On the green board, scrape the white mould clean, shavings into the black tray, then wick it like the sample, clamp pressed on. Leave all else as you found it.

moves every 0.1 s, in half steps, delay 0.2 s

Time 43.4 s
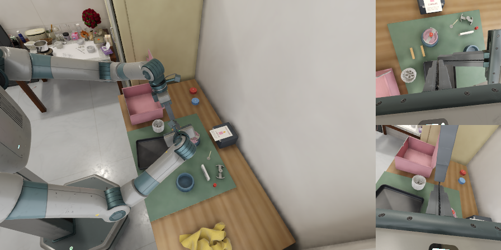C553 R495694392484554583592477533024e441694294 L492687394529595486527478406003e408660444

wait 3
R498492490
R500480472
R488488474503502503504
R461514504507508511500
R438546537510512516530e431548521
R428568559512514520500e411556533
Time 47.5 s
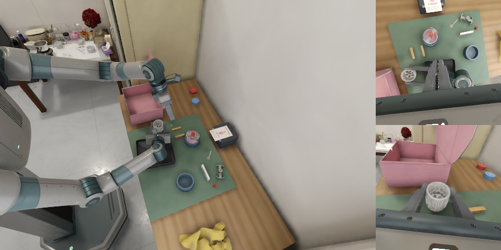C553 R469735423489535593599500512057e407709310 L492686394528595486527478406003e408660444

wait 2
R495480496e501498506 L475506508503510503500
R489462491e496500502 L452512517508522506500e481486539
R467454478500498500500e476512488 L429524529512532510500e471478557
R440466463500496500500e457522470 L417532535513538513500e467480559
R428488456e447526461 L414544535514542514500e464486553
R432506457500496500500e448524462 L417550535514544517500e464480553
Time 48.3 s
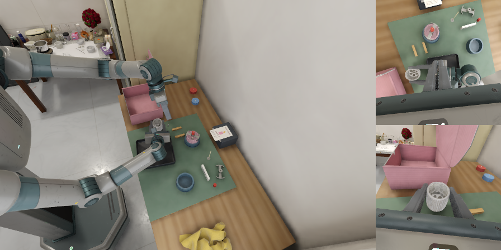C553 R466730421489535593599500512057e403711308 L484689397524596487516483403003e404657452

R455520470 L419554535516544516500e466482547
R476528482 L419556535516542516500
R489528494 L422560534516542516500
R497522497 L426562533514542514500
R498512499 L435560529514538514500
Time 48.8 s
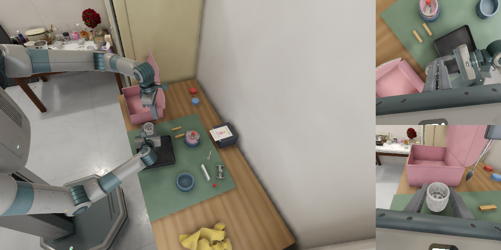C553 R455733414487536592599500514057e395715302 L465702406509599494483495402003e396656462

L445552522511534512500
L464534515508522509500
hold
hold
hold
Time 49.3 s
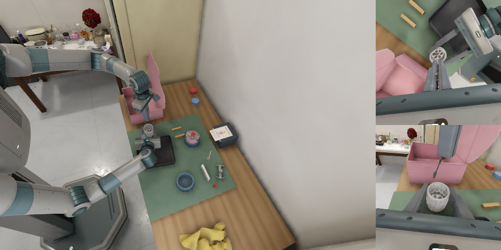C553 R455735414487535593599500514057e395715302 L456712410500600500463500407003e391658464

hold
hold
L506516499496502492500
L517534501493506484500
L524552502489508475500
L529560503487510471500
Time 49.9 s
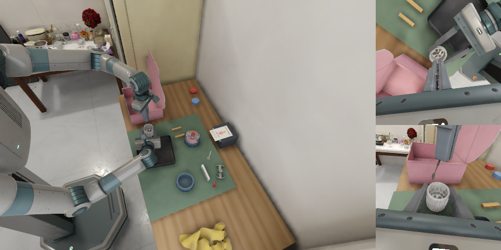C553 R455735414487535593599500514057e395715302 L457716411505600497460500408003e389659465

L529558503489510473500
L526552503489510475500
L517536501494506482500
L508524499
L503512500498502496500
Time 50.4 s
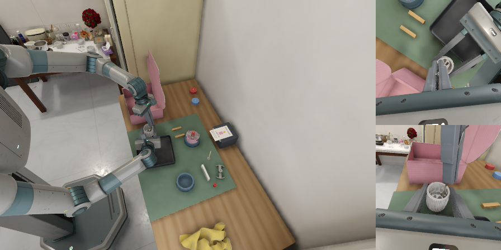C553 R455735414487535593599500514058e395715302 L462726412520597490454500411003e380666468

L500510497
hold
hold
L498500499
hold
hold
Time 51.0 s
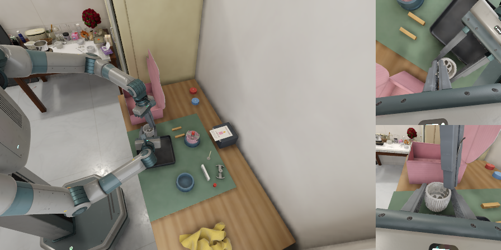C553 R455735414487535593599500514064e395715302 L463728412522597489454500411003e378667468

L491502485
L486502473
L481502461
L477502455499500502500
L477502455
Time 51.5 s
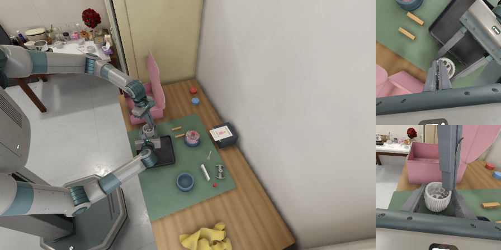C553 R455735414487535593599500514064e395715302 L461728409522597490454501411003e379668467

L481502461
L491502482
L505502509
L514502530
L521502543
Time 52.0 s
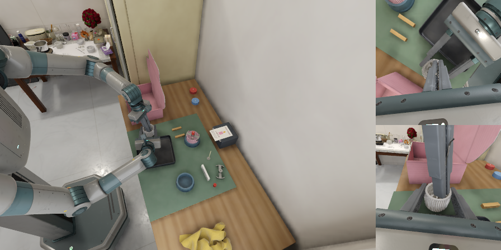C553 R455735414487535593599500514065e395715302 L459728404521597489454500411003e379669465

L523502548
L523502545
L511502522
L495502491
L483502468
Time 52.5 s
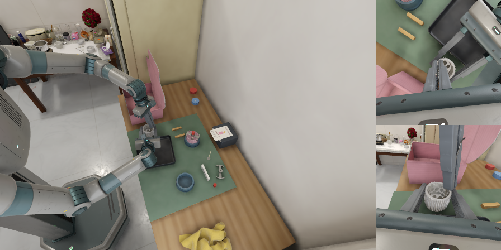C553 R455735414487535593599500514065e395715302 L463728412521597488454499411003e378667467

L476502454
L471502447
L474502453
L488502477
L505502507e502492504
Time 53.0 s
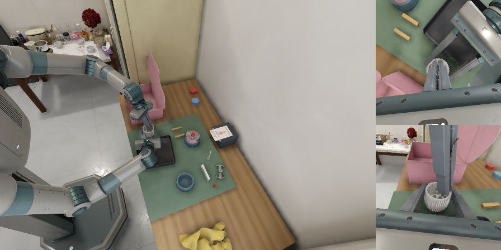C553 R455735414487535593599500514065e395715302 L459728405522597490454502411003e379670466

L515502528
L522502542
L525502549
L523502545
L511502522
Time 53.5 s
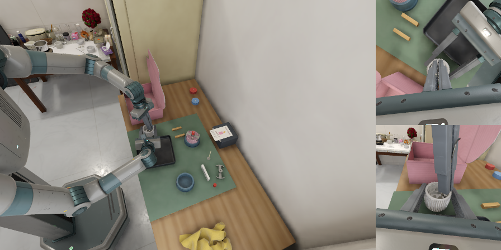C553 R455735414487535593599500514065e395715302 L461728409521597487454498411003e379667467

L495502491
L483502468
L476502454
L472502449
L476502454
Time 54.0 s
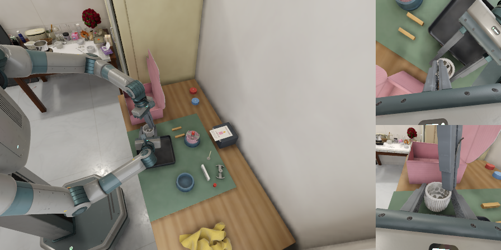C553 R455735414487535593599500514065e395715302 L461728409522597490454501411003e379668467

L488502474
L502502501
L512502520
L517502532
L521502541
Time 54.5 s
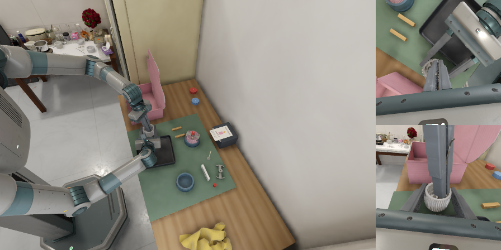C553 R455735414487535593599500514065e395715302 L459728405521597488454499411003e379669466

L521502541
L516502531
hold
hold
L502502507
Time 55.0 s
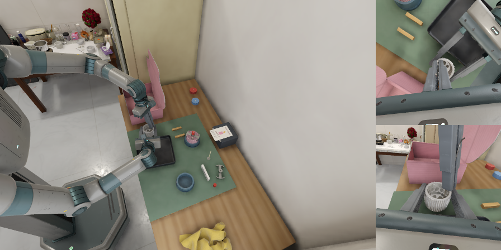C553 R455735414487535593599500514065e395715302 L462728411521597487454498411003e379667467

hold
hold
hold
L499494502
L497486500504498501500
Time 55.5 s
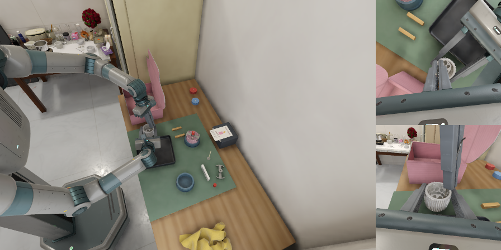C553 R455735414487536593599500514065e395715302 L462728411521597488454499411003e378667468

L494470495507496511500
L490454490511494522500
L489444488514490533500
L489442485518490538500
L486454489518490535500e581458458
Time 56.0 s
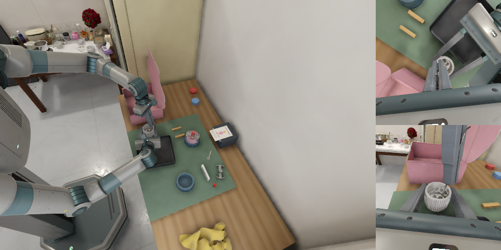C553 R455735414487535593599500514065e395715302 L461722411512599494457499410003e385663465

L482474490516492531500e565458468
L481506498e537468487
L480530502505498509500e510490498
L479532506e493502505
L479518506
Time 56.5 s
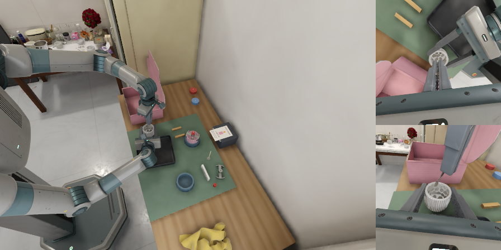C553 R455735414487535593599500514065e395715302 L458719409492600503462500408003e397656460

L479504506500500500500
L479500506
L476500506
L472500508
L471500510
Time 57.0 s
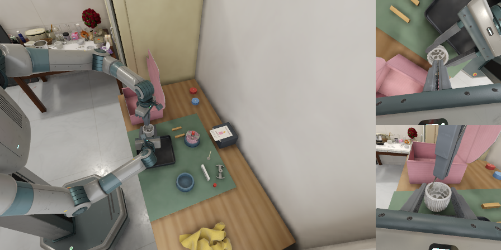C553 R455735414486535593599500514065e395715302 L455722411494600503462500408003e393657463

L470502511
L475504508
hold
hold
hold
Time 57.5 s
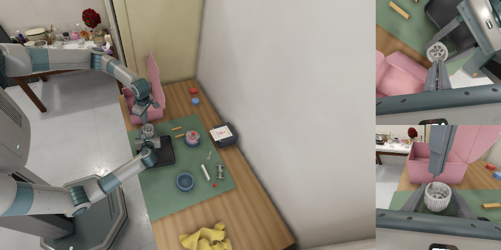C553 R455735414487535593599500514065e395715302 L452721412495600502462500408004e391657465

hold
L496506499498500496500
L504508498494500485500
L509516502497504482500
L512524507501510483500
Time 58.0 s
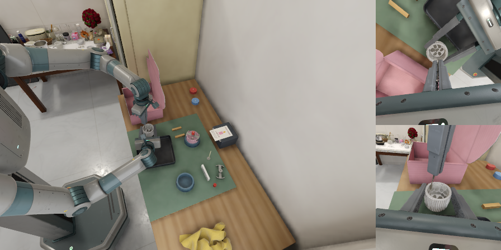C553 R455735414487535593599500514065e395715302 L452722412497600501462500408003e389658466

L511532512506514487500
L510532513507514488500
L508524509506510492500
L502518504504506495500
L500512500
